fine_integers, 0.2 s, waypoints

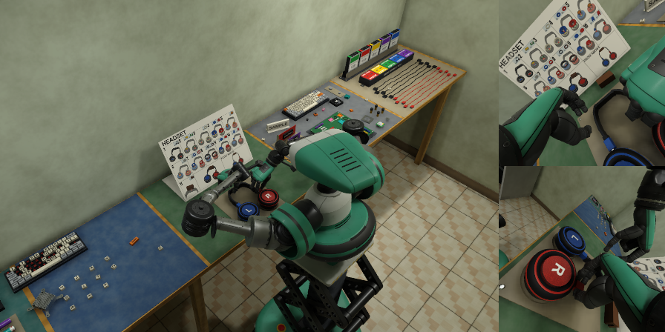R 418 -18 49, 13 12 -98, 3 99 12, 12, tips 15 32 124, 23 58 126, 6 60 125, -10 43 56, -22 42 51. L 470 98 102, 0 0 -100, -99 15 0, 26, tips 15 -26 124, 24 -67 125, 6 -67 125, -10 -40 66, -21 -39 60. Base. Camera -488 874 1426, 53 -49 -70, -68 -73 0
41789,-1815,4855,552,30105,1834,1209,1512,3176,12429,2323,5813,12567,603,5957,12507,-993,4325,5604,-2179,4151,5066,46967,9752,10235,20504,-23762,44,2570,1513,-2616,12447,2388,-6686,12530,600,-6686,12474,-980,-3997,6592,-2139,-3907,5957,0,0,0

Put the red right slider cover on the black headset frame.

42011,-1852,4600,550,30106,1833,0,1606,4046,12183,2225,5218,12373,618,5598,12341,-1016,4270,5568,-2127,4109,5150,46977,9734,10255,20478,-23788,27,2566,1542,-2558,12442,2385,-6712,12481,574,-6708,12481,-983,-3989,6583,-2077,-3917,5915,-4,3,-1
